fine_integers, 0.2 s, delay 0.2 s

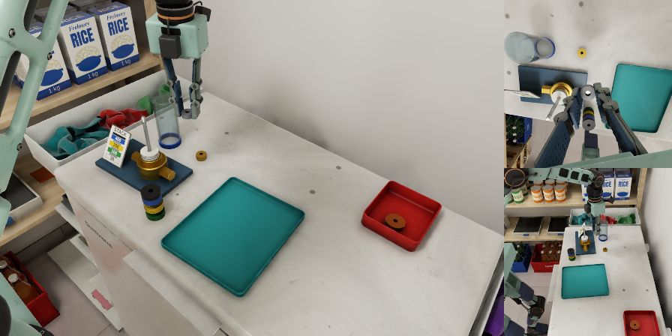R 522 259 187, 1 -1 -100, 47 -88 1, 23. Base. Camera 97 -269 605, 58 48 -66, 65 -76 3
52207,25927,18717,30367,7562,69,2306,0,0,0

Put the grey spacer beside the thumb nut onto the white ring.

45976,31333,21276,30366,7562,-18,1307,-6,11,0
